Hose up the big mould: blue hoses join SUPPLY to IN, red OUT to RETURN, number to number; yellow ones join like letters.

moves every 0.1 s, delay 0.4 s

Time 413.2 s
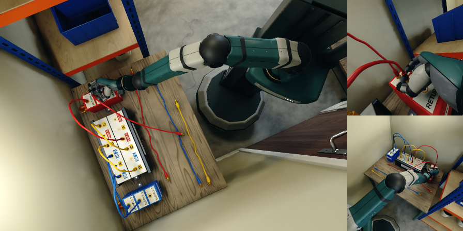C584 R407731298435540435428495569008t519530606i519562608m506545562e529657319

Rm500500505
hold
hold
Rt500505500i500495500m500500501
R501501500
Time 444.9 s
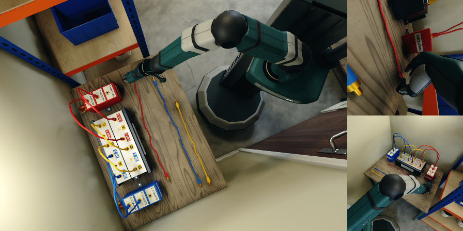C584 R443758333470586542415496447012t517528607i517566608m506544574e536643329

hold
Rt501504500i501495500
hold
Ri500495500
Ri500495500
Rt500502500i500495500
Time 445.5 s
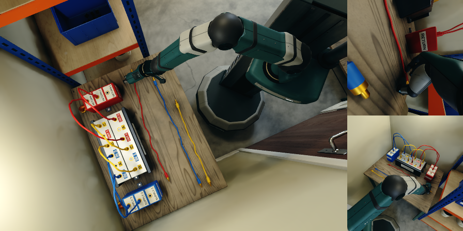C584 R442762333469586542415496447011t517529606i517566608m506544574e534646329

Rt500498500i500495500
Rt501503498i501496497
Rt502514493i503487492m500500497
Rt503524486i504480485
Rt503520489i503484489m500500497
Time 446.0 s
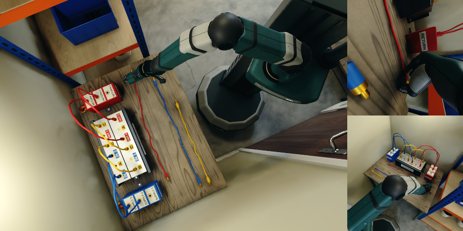C584 R442762333469586542415496447005t517532606i518560608m506544574e534646329

R501502500500500500500m500500497
R500501500t503514492i501487492m500500497
Rt502510495i502490495m500500497
Rt502508496i502491496m500500497
Rt502511494i501489494m500500497
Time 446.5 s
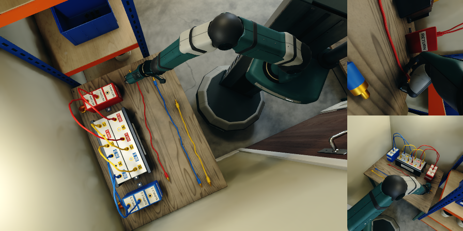C584 R442762333469586542415496447001t517535605i520557606m506544571e534646329

Rt502514492i501486492m500500497
R500498500t503518489i502483488m500500497
R500491500t503520487i503481486
R502479501499501501500i502481487m500501498
R504466502497503501500t503516490i503484490m500501498
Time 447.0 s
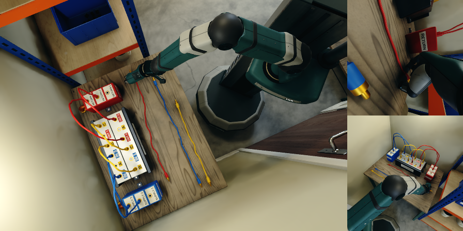C584 R442762333469586541415495447001t518535605i520558607m506544567e534646329

R510464503494506502500t502512493i502488493m501501497
R515470504490510504500t502508495i502491495
R519479505488512505500t501508495m500500499
R520483506487513505500m500500501
R521485507486513505500
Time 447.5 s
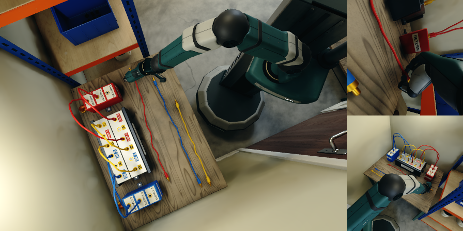C584 R443754333469586540414494449001t518535605i519558607m506545563e538640329

R521486506486512505500
R521486506487512505500
R521486506486512506500
R521486507486512506500
R521486507486511506500
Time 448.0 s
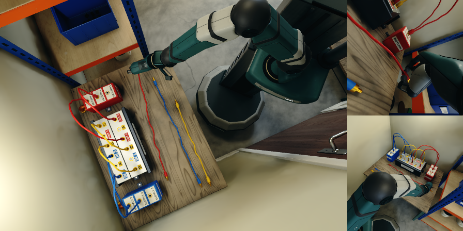C584 R452743335469591529408479467001t518535605i519558607m507545561e547629330

R521486506486511505500
R521487506486511505500
R521487506486511506500
R520487506486511507500
R518487504485510507500
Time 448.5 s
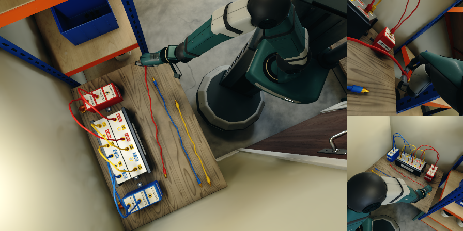C584 R464735338463592511407463498001t518535605i519558607m507545562e556622332

R514489501485509506500
R509490498484508507500
R503492495484507507500
R496493491484506507500
R490495487483505507500
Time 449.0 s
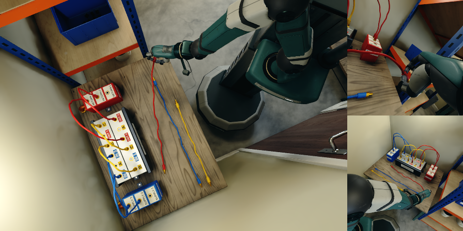C584 R474728340454588495414456526001t518535605i519558607m507545562e564616333

R484497483482504507500
R480498481482502507500
R478499480483502507500
R478499480482502507500
R478499479482501507500
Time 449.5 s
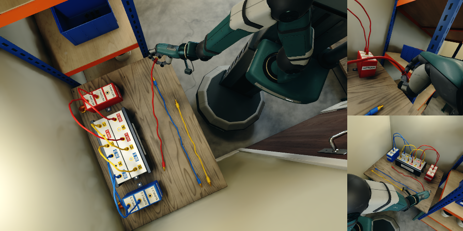C584 R474723336442578476424458549001t518535605i519558607m507545562e564616332

R478499479482501506500
R478499480482501506500
R479499480482501506500
R479499480482500506500
R478499480481500505500
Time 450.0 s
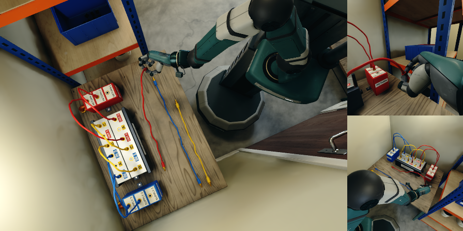C584 R462722325432559456431467564001t518535605i519558607m507545562e555622330

R476499480481500504500
R472500480482499504500
R464502481485499504500
R455505486490499502500t502511493i502488493
R452507490495499501500t502514492i502486492
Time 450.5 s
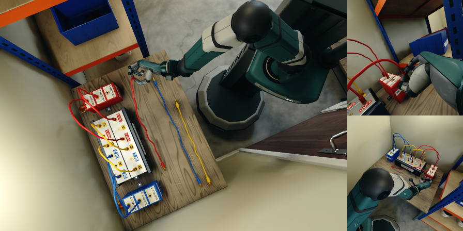C584 R451720313427535441434484573001t518535605i519558607m507545562e546630325

R457509494t503516490i503484490
R466510497t503519488i503482487
R476510499t503521486i504480485
R486507501t503522485i505479485
R494503502t503525484i505476484
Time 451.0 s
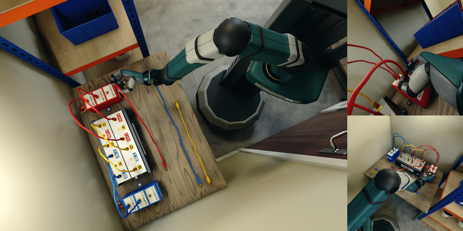C584 R433721305427517434433498574001t518535605i519558607m507545562e536643322

Rt503521487i505479487
R500500501t502518490i504482490m500501499
Rt502514492i503485491m500501498
Rt502511494i503488493m500500499
Rm500499500
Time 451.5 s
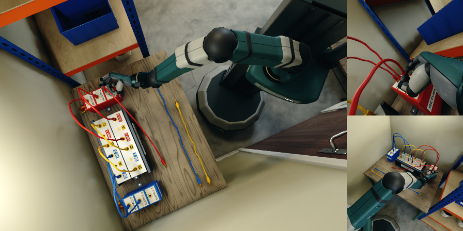C584 R419725302427516434433498574001t519535605i519558607m507545562e531651321

R500502500502500499500
R500505500505499498500
R500507500506499498500
R500506500506499499500m500500501
R500505500504499499500
